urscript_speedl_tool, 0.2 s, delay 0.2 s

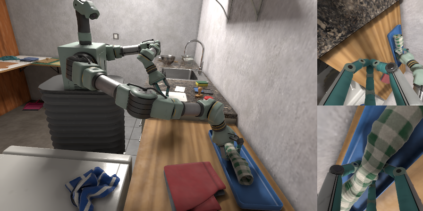R 343 487 598, 50 87 -2, -87 50 3, 30, tips 0 -29 148, 13 15 144, -13 14 144. L 58 348 886, 50 82 -28, 85 -52 1, 0, tips 0 7 147, 6 -5 147, -7 -4 147. Base. Camera 512, 2 41 91, 100 -6 0

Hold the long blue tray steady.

speedl(in_tool([-0.001, 0.005, 0.002, 0.00, 0.00, 0.00]), a=5) # right
rq_move(228) # right
set_thumb([0.000, -0.005, 0.003]) # right
set_index([0.007, 0.001, 0.004]) # right
set_middle([-0.008, 0.005, 0.005]) # right
speedl(in_tool([0.000, 0.000, 0.000, 0.00, 0.00, 0.00]), a=5) # left
rq_move(255) # left
set_thumb([0.000, 0.009, 0.001]) # left
set_index([0.013, -0.009, 0.004]) # left
set_middle([-0.013, -0.006, 0.001]) # left
set_base([0.000, 0.000, 0.00])
